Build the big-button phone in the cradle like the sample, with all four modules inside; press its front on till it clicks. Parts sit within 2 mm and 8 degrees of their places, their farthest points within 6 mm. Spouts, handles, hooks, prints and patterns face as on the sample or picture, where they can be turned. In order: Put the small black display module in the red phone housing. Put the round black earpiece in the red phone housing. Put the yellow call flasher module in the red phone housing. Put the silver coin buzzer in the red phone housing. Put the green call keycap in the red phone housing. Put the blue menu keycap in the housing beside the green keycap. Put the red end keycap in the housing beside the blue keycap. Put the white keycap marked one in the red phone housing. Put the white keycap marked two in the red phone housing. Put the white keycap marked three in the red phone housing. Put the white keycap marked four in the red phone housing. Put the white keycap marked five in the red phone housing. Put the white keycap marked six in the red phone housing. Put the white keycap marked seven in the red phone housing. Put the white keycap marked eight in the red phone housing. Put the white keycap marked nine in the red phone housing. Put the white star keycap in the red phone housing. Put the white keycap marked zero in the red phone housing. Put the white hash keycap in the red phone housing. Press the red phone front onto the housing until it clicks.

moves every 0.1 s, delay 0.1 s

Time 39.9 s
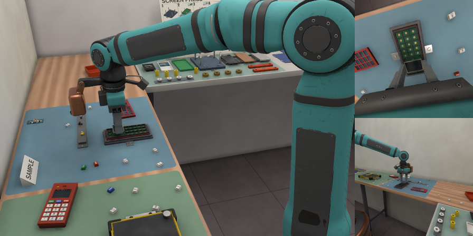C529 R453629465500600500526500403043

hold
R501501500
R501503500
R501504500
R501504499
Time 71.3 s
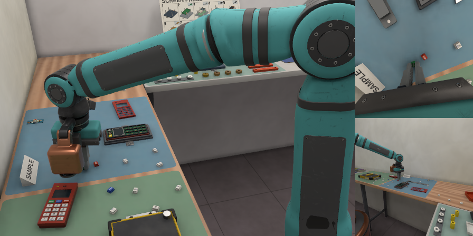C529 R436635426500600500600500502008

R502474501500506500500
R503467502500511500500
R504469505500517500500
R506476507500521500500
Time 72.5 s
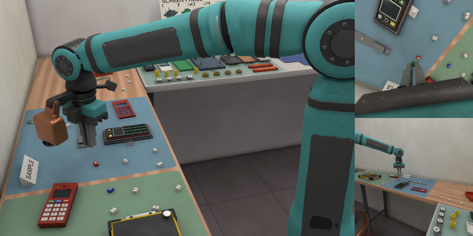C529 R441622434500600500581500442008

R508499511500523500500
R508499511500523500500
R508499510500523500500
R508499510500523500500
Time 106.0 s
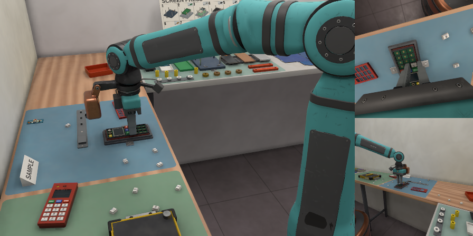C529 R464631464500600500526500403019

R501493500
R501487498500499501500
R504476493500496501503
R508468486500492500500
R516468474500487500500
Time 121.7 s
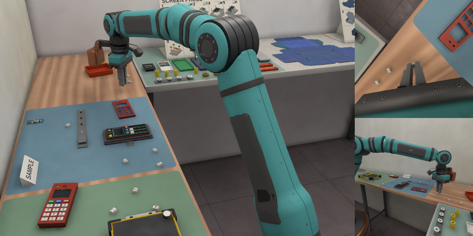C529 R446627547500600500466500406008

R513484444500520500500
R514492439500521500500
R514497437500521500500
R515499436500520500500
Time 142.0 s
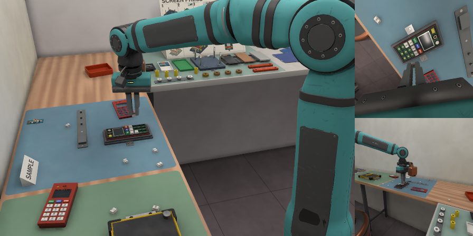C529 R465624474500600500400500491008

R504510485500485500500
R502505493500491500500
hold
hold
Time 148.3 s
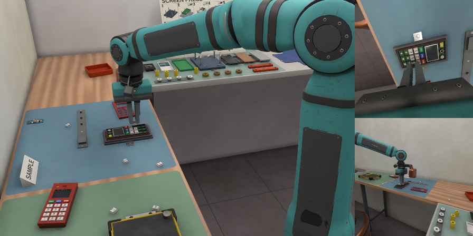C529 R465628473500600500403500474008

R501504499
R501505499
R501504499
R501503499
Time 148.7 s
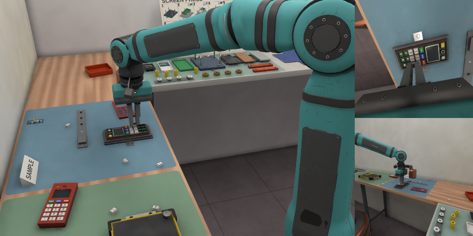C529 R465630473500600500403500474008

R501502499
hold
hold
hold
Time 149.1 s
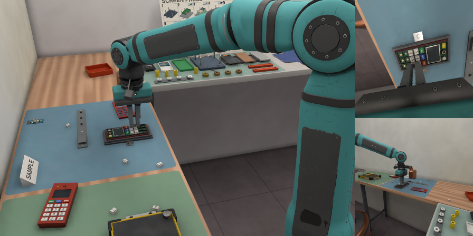C529 R465631473500600500404500474008

R500499499500500500507
hold
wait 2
R501498499
R501495499
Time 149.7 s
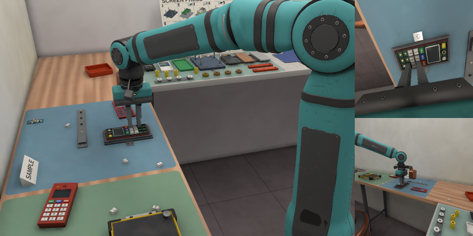C529 R465631473500600500403500474015

R501490498500501500506
R503482495500506500500
R506476489500512500500
R511476479500517500500
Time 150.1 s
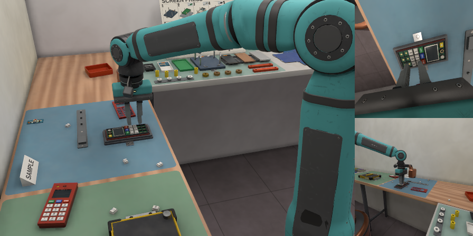C529 R466626471500600500402500480021

R515481470500521500500
R518489463500523500500
R520495460500524500500
R521498459500524500500
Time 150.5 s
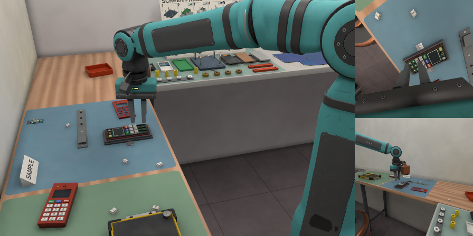C529 R470622462500600500400500503021

R521499459500524500500
R521499459500524500500
R521499459500524500500
R521503458500523500500
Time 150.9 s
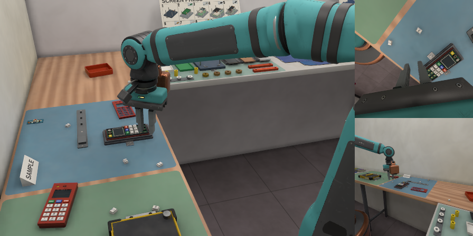C529 R478622446500600501407499536021

R521508459499523500500
R519516463499524500500
R516522469499523500500
R511521479500520499500
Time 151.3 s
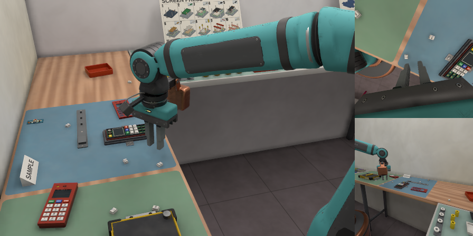C529 R484625434499600500419499558021

R507516487500515499500
R503508494500509500500
hold
hold
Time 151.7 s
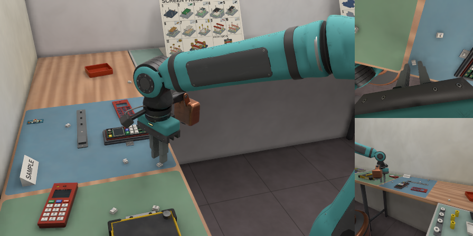C529 R486631429500600500430500572021

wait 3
R501500500
R501500501
hold
hold
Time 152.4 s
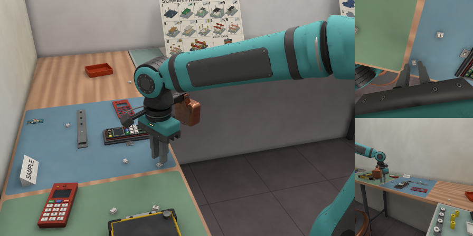C529 R486631429500600500430500572021

hold
R501503499
R501507499500501500500
R501509499
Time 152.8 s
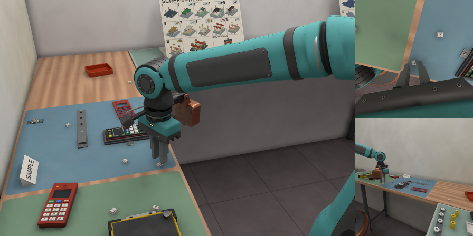C529 R486632429500600500430500572021

R500508500
R500505500
hold
hold
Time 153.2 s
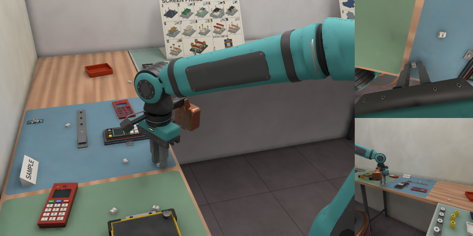C529 R486635429500600500431500572021

R501500500500500500486
hold
hold
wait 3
R501494499
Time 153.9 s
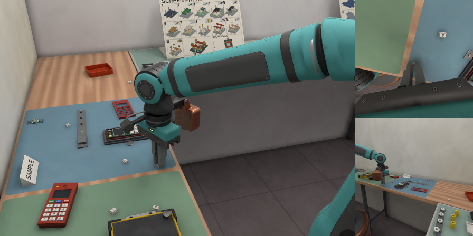C529 R486635429500600500431500572008

R501487500500499500500
R500476503500495500500
R498468507500490500500
R494470514500485500500
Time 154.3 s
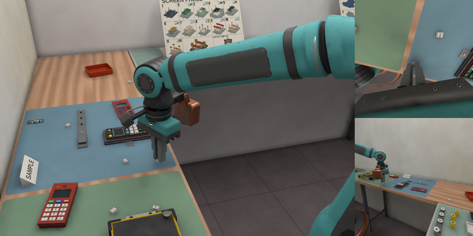C529 R486628430500600500427500568008

R491476520500481500500
R489487525500479500500
R488494527500479500500
R488498529500479500500
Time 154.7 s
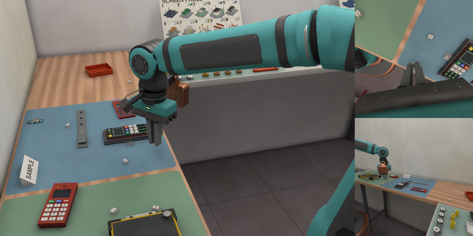C529 R483623437500600500414500552008

R488499529500479500500
R488499529500479501500
R488499528500479501500
R488499529501479501500
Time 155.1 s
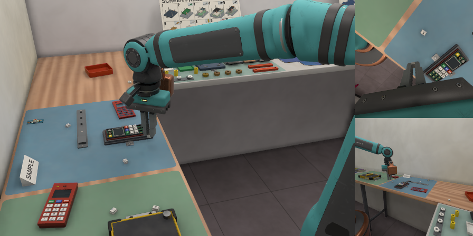C529 R478622448500600499404500528008

R488500529501479500500
R487501529501479500500
R488505528500479500500
R489509525500479500500
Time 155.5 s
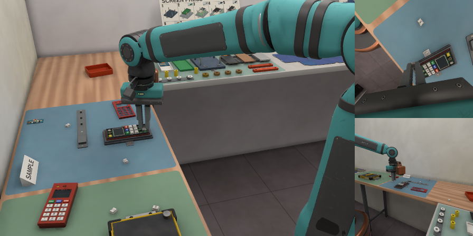C529 R473623459500600500400500499008

R491513521500480500500
R494512514501483500500
R497509508501487501500
R499504502500492501500
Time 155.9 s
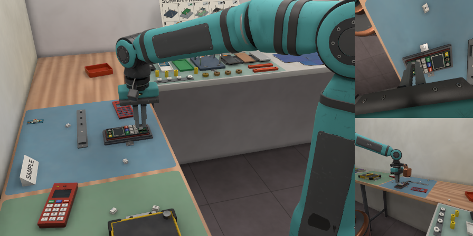C529 R470628466500600500403500477008

hold
R501499499500499500500
R501499499
hold
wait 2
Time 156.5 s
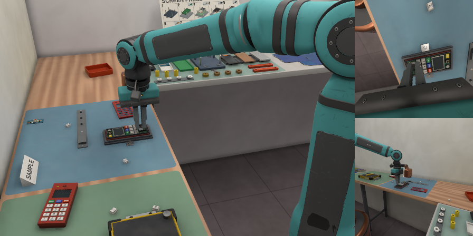C529 R470628466500600500403500474008

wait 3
R500501498
R500504498
R501505499
R501504499
R501503499
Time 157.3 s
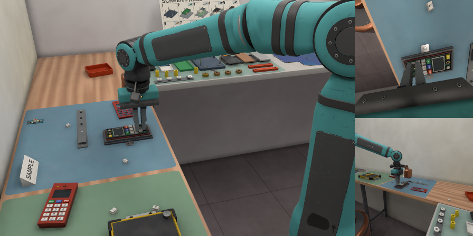C529 R470630465500600500403500474008

hold
hold
R501500499
hold
hold
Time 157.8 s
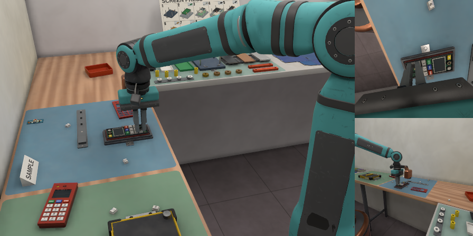C529 R470631466500600500403500474008

R501499499500500500507
hold
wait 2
R500496499
R500490499
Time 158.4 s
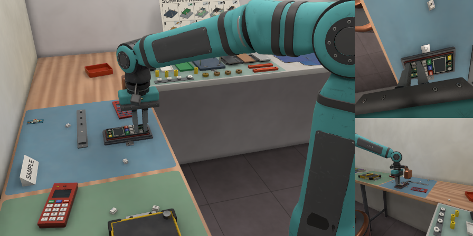C529 R470631466500600500403500474015

R501481495500501500509
R503471488500504500500
R506468474500506500500
R509471458500508500500
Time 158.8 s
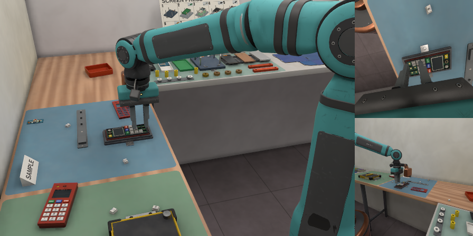C529 R470626464500600500403500475024

R513481444500509500500
R514490436500510500500
R515496432500510500500
R515498431500510500500
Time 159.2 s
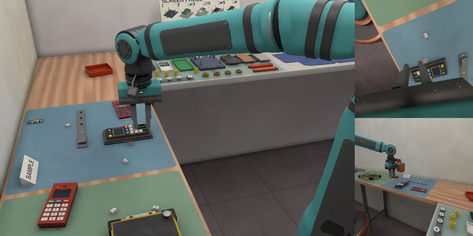C529 R474618444500600500401500488024

R515499431500510500500
R515499431499510500500
R515500431499510500500
R515500431499510500500
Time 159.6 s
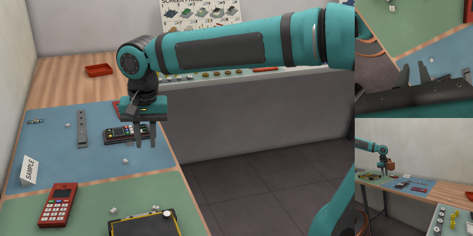C529 R479618420500600501400500500024

R515503433499511500500
R514507436499511500500
R511517446499510500500
R508528461499510500500
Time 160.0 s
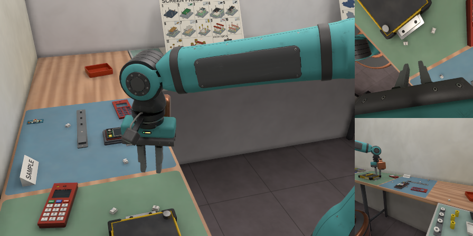C529 R484620397500600501401500513024

R505531477499509500500
R503527490499508500500
R502517496
R501508499
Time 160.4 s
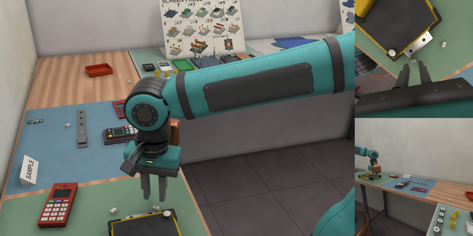C529 R486630389500600500403500524024

R501502500500501501500
hold
R501499500
R501499500500500500500
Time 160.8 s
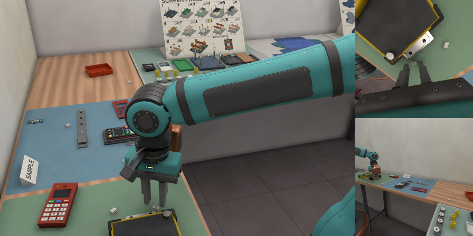C529 R486631389500600500403500525024

hold
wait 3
R501504501
R501508501
R501509501
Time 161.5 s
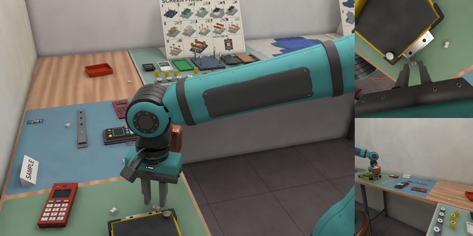C529 R486632389500600500403500525024

R501507500
R501505500
R501503500
hold
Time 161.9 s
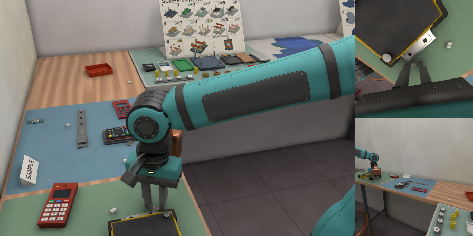C529 R486635389500600500403500525024

hold
R501499500500500500485
hold
hold
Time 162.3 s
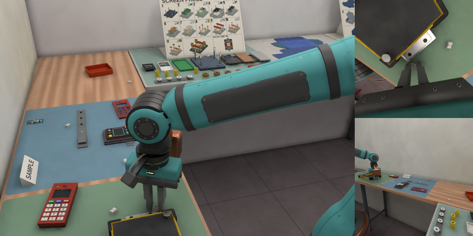C529 R486635389500600500403500525012

hold
hold
R501499499500500500497
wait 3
R501494500
R501486501500499500500
R500475504500494500500
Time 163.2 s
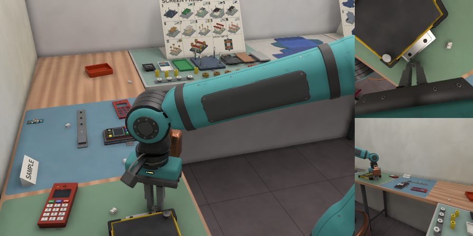C529 R486633389500600500403500525012

R499466508500488500500
R497468516500483500500
R496475524500479500500
R494486531500477500500
